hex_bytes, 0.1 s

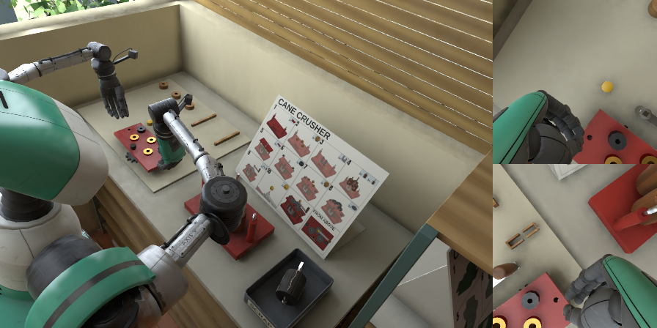R -190 746 816, -53 73 44, 67 68 -32, 6, tips 15 37 124, 21 57 125, 4 59 125, -12 59 121, -28 61 110. L -361 752 1019, 36 72 -59, 23 -68 -69, 0, tips 16 -46 121, 21 -55 124, 4 -56 123, -13 -59 122, -28 -61 109. Base. Camera 846, 6 68 73, 100 -9 0

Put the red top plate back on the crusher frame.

80C81280F85A8708A7EB580080080080080080080080080080080080080080080080D7EE8067AE884757FFF7F086684C8037C08267FF7E3811800800800800800800800800800
